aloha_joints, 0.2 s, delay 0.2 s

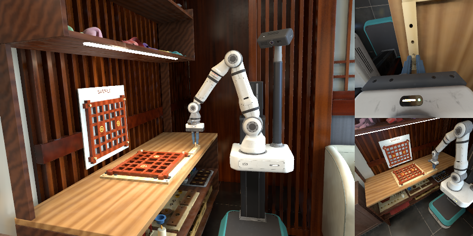R joints 92 10 135 0 35 -89, 47 -351 45, 0 0 -100, -5 -100 0, 11. Torso joints 401. Base. Camera 1615 -16 455, -95 -27 -15, -27 96 -5
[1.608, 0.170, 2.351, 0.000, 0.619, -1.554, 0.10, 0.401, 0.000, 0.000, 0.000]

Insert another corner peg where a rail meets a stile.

[1.425, 0.101, 2.272, 0.000, 0.768, -1.371, 0.00, 0.401, 0.000, 0.000, 0.000]
